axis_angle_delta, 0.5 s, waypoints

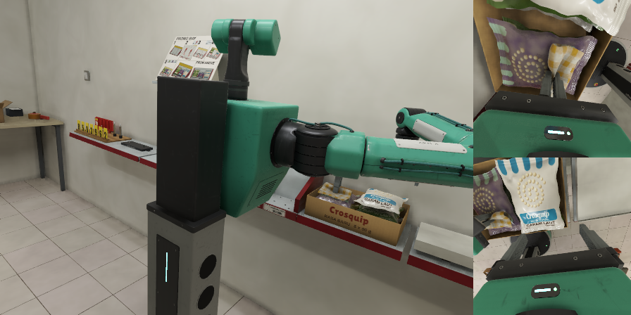R 506 -403 205, 1 0 -100, 0 -100 0, 110. L 539 -195 86, -1 3 -100, -100 0 1, 5. Base. Camera -616 -511 496, 78 57 -26, 60 -79 8

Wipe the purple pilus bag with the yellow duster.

right position: 0.0 0.0 0.0; rotation: -0.98 0.08 -0.20 0.1
left position: 4.0 -0.5 -0.2; rotation: 0.93 0.25 -0.26 0.5; gripper: 0.0
base: 0.0 0.0 0.0
